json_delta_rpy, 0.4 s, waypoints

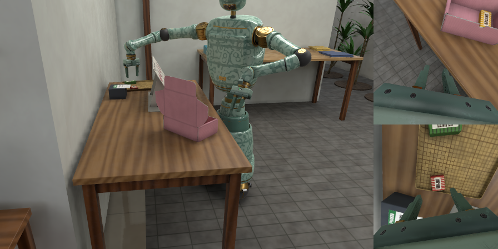R 437 -606 114, 0 0 -100, -98 18 0, 70. L 457 306 84, 53 1 -85, 1 -100 -1, 32. Base. Camera 1769 1113 641, -69 -61 -40, -67 75 1

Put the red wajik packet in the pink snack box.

{"right": {"position": {"x": -6.9, "y": 0.2, "z": -88.8}, "rotation": {"roll": 0.3, "pitch": -0.2, "yaw": -6.7}}, "left": {"position": {"x": 0.0, "y": -0.2, "z": 0.0}, "rotation": {"roll": 0.0, "pitch": -0.1, "yaw": 0.0}}, "base": {"forward": -0.2, "left": -0.1, "turn_left": 0.0}}
